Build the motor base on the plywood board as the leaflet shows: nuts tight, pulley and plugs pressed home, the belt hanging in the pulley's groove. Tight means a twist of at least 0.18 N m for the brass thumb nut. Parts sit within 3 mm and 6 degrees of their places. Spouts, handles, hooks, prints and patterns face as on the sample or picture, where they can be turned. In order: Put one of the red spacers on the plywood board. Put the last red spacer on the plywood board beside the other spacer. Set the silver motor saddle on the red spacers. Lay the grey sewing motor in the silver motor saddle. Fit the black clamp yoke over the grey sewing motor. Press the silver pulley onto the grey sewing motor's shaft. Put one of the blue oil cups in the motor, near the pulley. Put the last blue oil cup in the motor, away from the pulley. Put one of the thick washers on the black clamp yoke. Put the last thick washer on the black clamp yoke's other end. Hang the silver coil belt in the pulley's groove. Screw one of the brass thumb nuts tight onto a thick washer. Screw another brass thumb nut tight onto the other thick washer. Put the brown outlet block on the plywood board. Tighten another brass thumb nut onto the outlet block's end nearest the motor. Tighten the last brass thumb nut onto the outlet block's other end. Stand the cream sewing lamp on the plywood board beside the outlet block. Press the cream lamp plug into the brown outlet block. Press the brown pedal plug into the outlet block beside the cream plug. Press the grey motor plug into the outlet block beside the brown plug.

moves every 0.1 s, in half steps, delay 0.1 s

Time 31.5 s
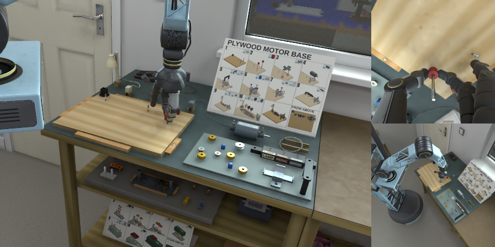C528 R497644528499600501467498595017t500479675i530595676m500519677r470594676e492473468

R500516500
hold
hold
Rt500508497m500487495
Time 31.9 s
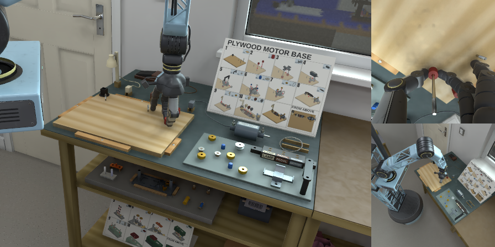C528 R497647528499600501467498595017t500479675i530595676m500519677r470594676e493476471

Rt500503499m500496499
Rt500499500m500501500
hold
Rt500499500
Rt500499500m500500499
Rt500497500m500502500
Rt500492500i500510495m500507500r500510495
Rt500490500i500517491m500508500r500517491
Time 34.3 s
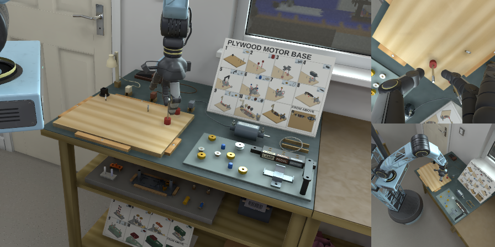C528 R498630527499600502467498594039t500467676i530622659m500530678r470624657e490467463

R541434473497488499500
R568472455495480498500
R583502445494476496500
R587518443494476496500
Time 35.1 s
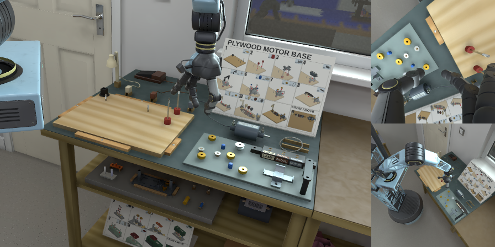C528 R529624507505600496440506580039t500467676i530622659m500530678r470625657e497467440

R587522443495476493500
R585522442495476493500
R585522442495476493500
R585522442495476493500
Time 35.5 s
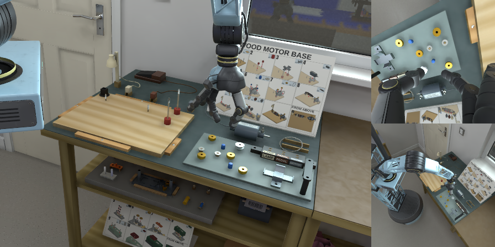C528 R545628496509599494428511569039t500467676i530622659m500530678r470625657e502471434

R585522444495476493500
R585522444495476493500e524534464
R585522442493476494500e526536464
R585522442495476493500e523536467
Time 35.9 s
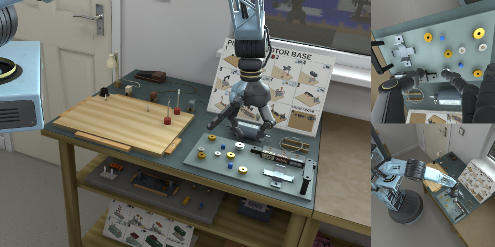C528 R564633484514599493417516554039t500467676i530622659m500530678r470625657e507478426

R582522446495478493500e520534468
R574520449495480493500e518534469
R559514459496484495500
R541510473499488496500
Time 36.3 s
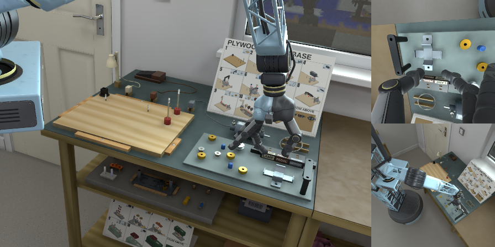C528 R581637472519598492410521539039t500467676i530622659m500530678r470625657e512486418

R521504487499494496500
hold
hold
R499514503
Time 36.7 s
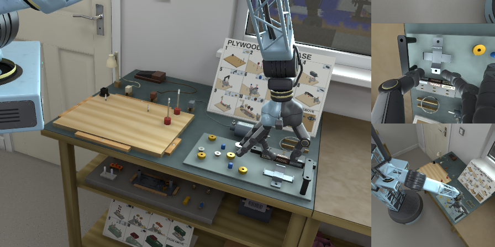C528 R584638469521597492409522535039t500467676i530622659m500530678r470625657e513489416

R501530502
R501540502
R500536500
R497530499
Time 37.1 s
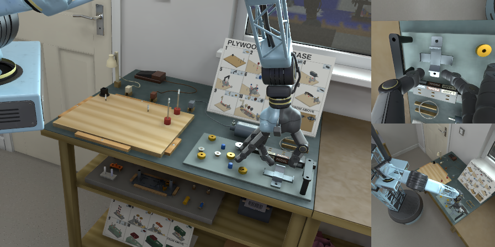C528 R585645470521597492409522535039t500467676i530622659m500530678r470625657e515492418

R498522501
Ri500502498
R500508500
Ri500503497
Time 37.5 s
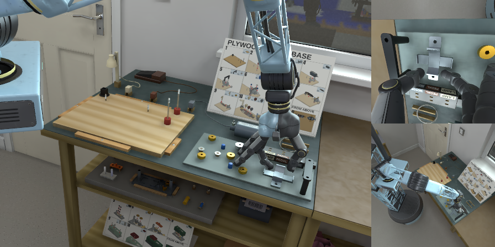C528 R584648470520598492409522535038t500467676i530622659m500528677r470624657e516495418

Rm500503501
Rt500502500m500500501
Rt500506500m500497501
Ri500503497
Rt500506500m500496501
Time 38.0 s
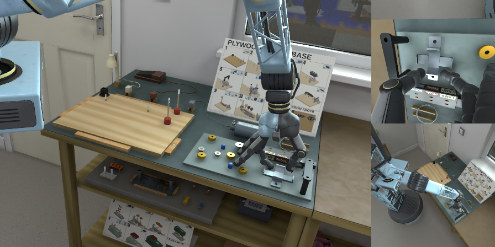C528 R584648470520598492409521535033t500471676i530622660m500526678r470624657e517495418

Rt500501500m500496501
Rm500496501
Rt500502500m500499500
Rt500513496i500501499m500484494r500497503
Rt500524490i500498502m500468485r500493506
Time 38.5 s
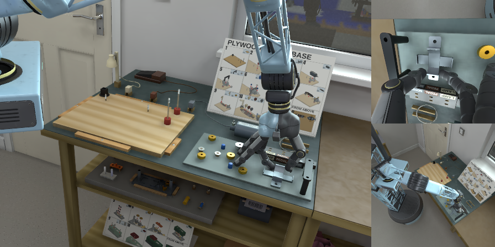C528 R584648470519598492409521535025t500474676i530622660m500522678r470624657e517495418

Rt500531486i500493505m500458477
R500502500500500496500i500491507r500493506
R502484499m500458477r500492506
R500464500498504494500r500492506
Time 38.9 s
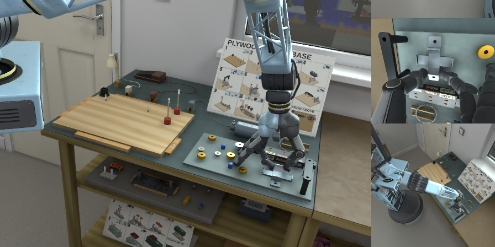C528 R584648470519598493408520535022t500476675i530620661m500521677r470621660e517496417

R485448510498518494500i500492506r500492506
R467444526499536498500i500492505r500492505e476452531
R455456538500550500500i500492505m500457476r500492505e479462545
R448472542500560500500t500527488i500493504r500492505e483470559
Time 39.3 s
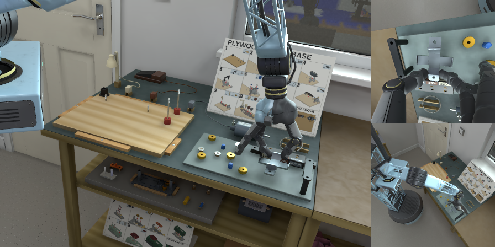C528 R580637473519598489417522551022t500477675i530608670m500522678r470610668e513487421

R444480544498564501500i500493504r500492505e484478562
R444480544498564501500i500494503r500492505
R444482542500562500500i500495502r500493504
R444482544501562502500i500496502
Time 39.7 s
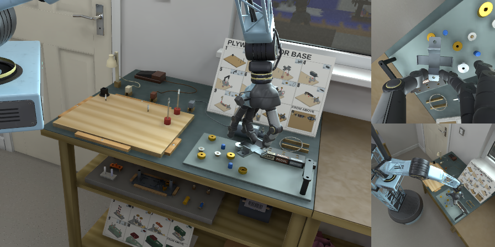C528 R568633482512597481449522583022t500477675i530600674m500522678r470600674e509482433

R444482542499564503500i500496502
R446482541499564503500
R444482544501562502500
R446480541500562500500e485488528
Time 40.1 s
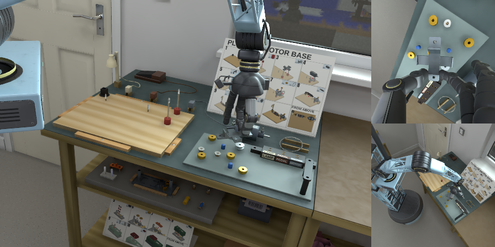C528 R555630491502598478493522597022t500477675i530596676m500522678r470597676e505478444

R446480541500562500500
R446482541501562502500
R444482542501562502500
R445482540501564502500
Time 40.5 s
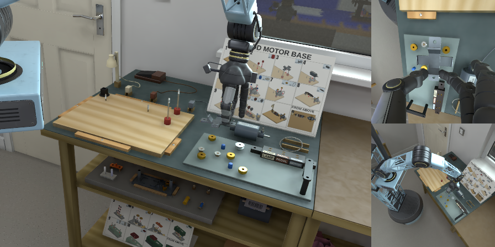C528 R543626501492598480538522590022t500477675i530596676m500522678r470597676e501475450

R445482540501564502500
R445482540503562501500
R446482541503562501500
R445480540501562502500
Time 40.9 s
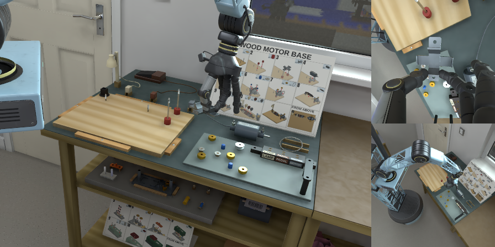C528 R530622511483598487578521558022t500477675i530596676m500522678r470597676e494469457

R445482540500562500500
R446480541502562499500e471474509
R442480538503562501500
R447482534501558502500
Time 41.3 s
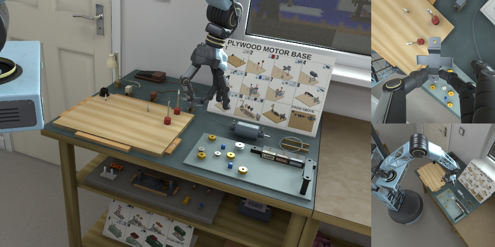C528 R519619519480598495595521522022t500477675i530596676m500522678r470597676e489465459

R469488523501538502500
hold
hold
R501500497
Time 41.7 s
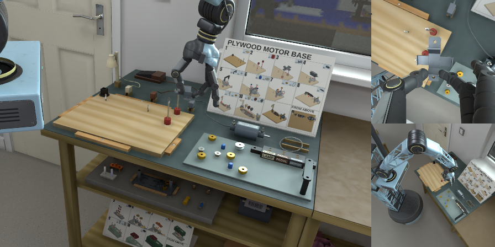C528 R513617523478598500598522500022t500477675i530596676m500522678r470597676e485461461

R494498502502504499500
R474492517502526499500
R456484531500546500500
R453484532500548500500
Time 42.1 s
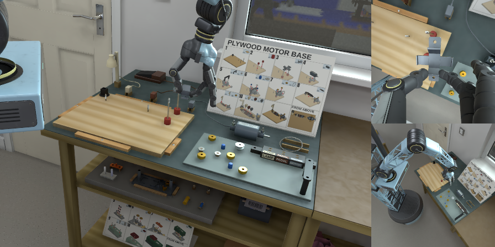C528 R510616525478598503597522487022t500477675i530596676m500522678r470597676e483460461

R465488525502538499500
R483492511502520499500
R494496502500506500500
hold
